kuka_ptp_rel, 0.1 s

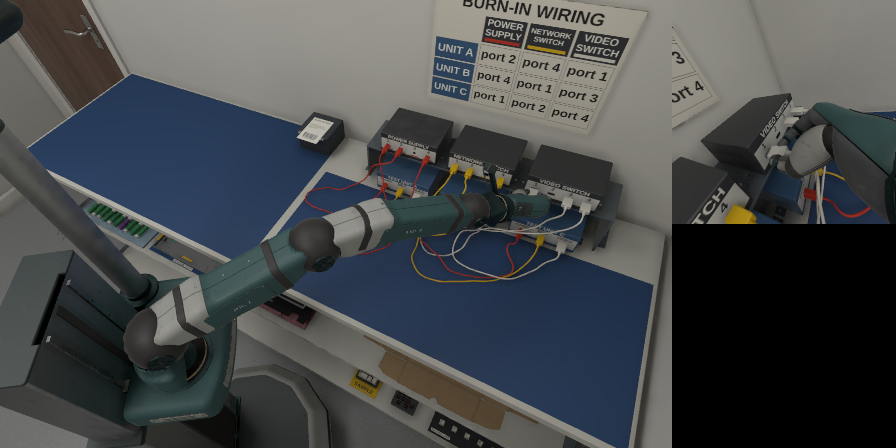R joints -17 68 43 4 71, 897 294 1021, 45 73 -51, 85 -53 -1, 5, tips 15 33 123, 15 63 125, 6 45 63. Torso joints 632. Base. Camera 433 -350 1819, -2 62 -78, 99 -9 -10

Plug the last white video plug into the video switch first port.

PTP_REL {A1 -0.09, A2 0.23, A3 -0.35, A4 0.12, A5 0.04}
GRIP(0.0)
